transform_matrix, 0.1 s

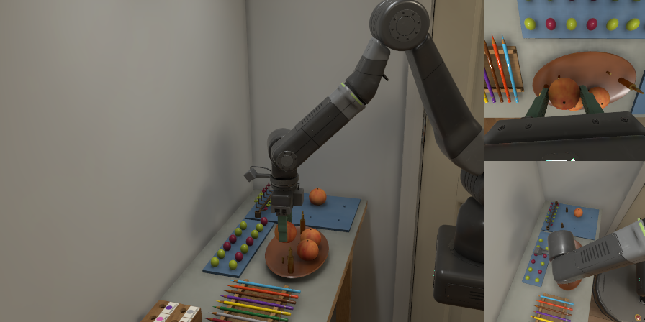R 528 112 98, 0 -1 -100, 11 -99 1, 55. Camera 183 1209 703, 36 -87 -34, -93 -37 -5
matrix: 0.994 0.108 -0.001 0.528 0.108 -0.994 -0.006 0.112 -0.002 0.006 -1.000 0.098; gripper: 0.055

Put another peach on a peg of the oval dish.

matrix: 0.994 0.110 0.002 0.531 0.110 -0.994 -0.001 0.125 0.002 0.001 -1.000 0.072; gripper: 0.050
